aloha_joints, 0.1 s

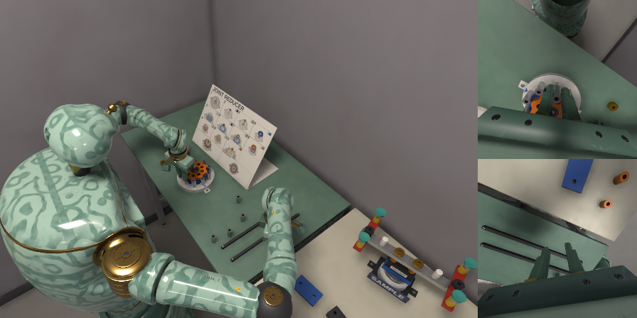R joints 91 56 -90 106 -127 104 72, 468 -281 115, 0 0 -100, -81 -59 0, 30. L joints 75 46 -81 124 111 -114 -48, 381 172 81, 0 1 -100, -31 95 0, 17. Torso joints 338. Base. Camera 81 -624 1002, 42 57 -71, 80 -60 0
[1.309, 0.797, -1.409, 2.164, 1.938, -1.991, -0.831, 0.15, 1.589, 0.970, -1.580, 1.844, -2.220, 1.813, 1.250, 0.27, 0.338, 0.000, 0.000, 0.000]

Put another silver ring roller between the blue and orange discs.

[1.296, 0.799, -1.407, 2.156, 1.921, -1.984, -0.845, 0.00, 1.589, 0.970, -1.580, 1.844, -2.220, 1.813, 1.251, 0.27, 0.338, 0.000, 0.000, 0.000]
